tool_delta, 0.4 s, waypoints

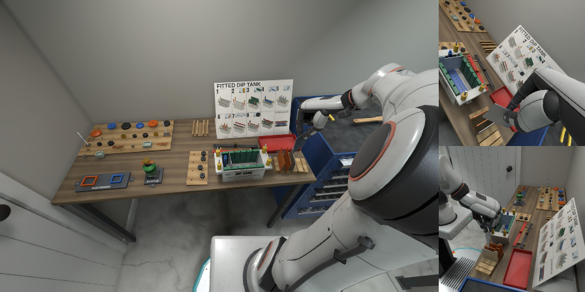R 334 481 488, 0 100 -4, -51 4 86, 0, tips 21 58 176, 24 74 177, 9 64 89, -14 61 80, -31 59 72. Base. Camera 710, 0 75 66, 100 0 0

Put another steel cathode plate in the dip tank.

R522512485503501555500t504530487i506472487m500500500r500500500l501500500 B500500500
